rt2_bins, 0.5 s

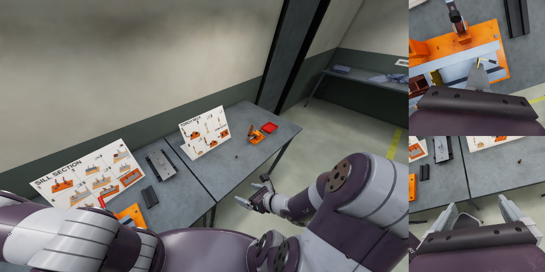R 293 -175 1111, 55 41 -73, 59 -81 -1, 94. L 157 425 969, 35 8 -94, 22 -98 0, 1. Base. Camera 22 4 1711, 73 2 -69, 3 -100 0

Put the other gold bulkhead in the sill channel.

0 128 128 128 128 128 128 0 127 128 111 128 127 186 254 128 128 128
